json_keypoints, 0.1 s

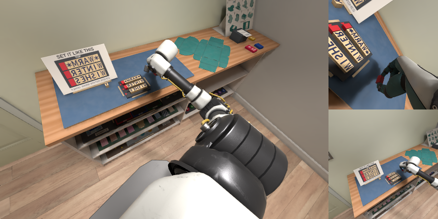R 501 -480 69, -2 -26 -97, 100 -7 0, 7, tips 15 33 124, 16 65 125, 7 43 65, -10 41 57, -22 41 52. Base. Head -47 52. Camera 90 -61 567, 34 -45 -83, -73 -68 7
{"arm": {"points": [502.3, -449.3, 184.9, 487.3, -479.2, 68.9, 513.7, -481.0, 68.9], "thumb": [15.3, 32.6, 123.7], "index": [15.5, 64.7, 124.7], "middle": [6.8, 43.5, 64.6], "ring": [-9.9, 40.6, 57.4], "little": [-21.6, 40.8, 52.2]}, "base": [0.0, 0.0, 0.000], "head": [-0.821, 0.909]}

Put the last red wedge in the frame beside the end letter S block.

{"arm": {"points": [511.7, -381.2, 185.0, 497.7, -410.3, 69.0, 517.5, -413.1, 69.0], "thumb": [17.2, 47.7, 119.0], "index": [17.7, 49.8, 120.1], "middle": [6.8, 44.5, 63.0], "ring": [-9.9, 40.7, 57.0], "little": [-21.6, 41.7, 50.5]}}
